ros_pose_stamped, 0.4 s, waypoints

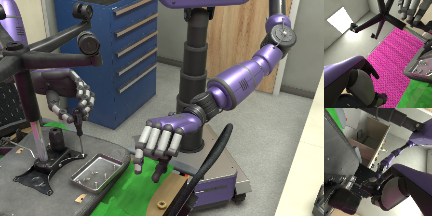R 529 -666 912, 96 20 -21, -19 98 7, 26, tips 26 56 218, 37 107 219, 7 108 219, -21 102 213, -48 106 191. L 812 -475 845, 55 -51 -66, -27 64 -72, 45, tips 27 -33 218, 27 -132 220, 11 -76 130, -17 -70 116, -37 -68 104. Camera 1647 -705 1605, -81 26 -52, 29 96 2
right_pose: {position: {x: 0.5287, y: -0.6664, z: 0.9119}, orientation: {x: -0.054, y: 0.777, z: 0.088, w: 0.621}}
right_gripper: {position: 0.0258}
right_thumb: {thumb_x: 0.0260, thumb_y: 0.0556, thumb_z: 0.2178}
right_index: {index_x: 0.0370, index_y: 0.1069, index_z: 0.2194}
right_middle: {middle_x: 0.0071, middle_y: 0.1084, middle_z: 0.2190}
right_ring: {ring_x: -0.0214, ring_y: 0.1022, ring_z: 0.2128}
right_little: {little_x: -0.0478, little_y: 0.1056, little_z: 0.1914}
left_pose: {position: {x: 0.8116, y: -0.4747, z: 0.8455}, orientation: {x: -0.240, y: 0.879, z: -0.350, w: 0.219}}
left_gripper: {position: 0.0447}
left_thumb: {thumb_x: 0.0266, thumb_y: -0.0328, thumb_z: 0.2179}
left_index: {index_x: 0.0266, index_y: -0.1315, index_z: 0.2197}
left_middle: {middle_x: 0.0106, middle_y: -0.0759, middle_z: 0.1297}
left_ring: {ring_x: -0.0174, ring_y: -0.0705, ring_z: 0.1157}
left_little: {little_x: -0.0370, little_y: -0.0678, little_z: 0.1043}

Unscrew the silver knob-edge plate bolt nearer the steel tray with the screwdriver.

right_pose: {position: {x: 0.5299, y: -0.6638, z: 0.9211}, orientation: {x: 0.014, y: 0.779, z: 0.029, w: 0.626}}
right_gripper: {position: 0.0115}
right_thumb: {thumb_x: 0.0288, thumb_y: 0.0835, thumb_z: 0.2098}
right_index: {index_x: 0.0356, index_y: 0.0889, index_z: 0.2132}
right_middle: {middle_x: 0.0069, middle_y: 0.0985, middle_z: 0.2143}
right_ring: {ring_x: -0.0214, ring_y: 0.1023, ring_z: 0.2128}
right_little: {little_x: -0.0486, little_y: 0.1059, little_z: 0.1914}
left_pose: {position: {x: 0.8122, y: -0.4746, z: 0.8457}, orientation: {x: -0.240, y: 0.878, z: -0.350, w: 0.219}}
left_thumb: {thumb_x: 0.0266, thumb_y: -0.0327, thumb_z: 0.2178}
left_index: {index_x: 0.0265, index_y: -0.1311, index_z: 0.2196}
left_middle: {middle_x: 0.0106, middle_y: -0.0759, middle_z: 0.1293}
left_ring: {ring_x: -0.0176, ring_y: -0.0712, ring_z: 0.1153}
left_little: {little_x: -0.0368, little_y: -0.0689, little_z: 0.1029}
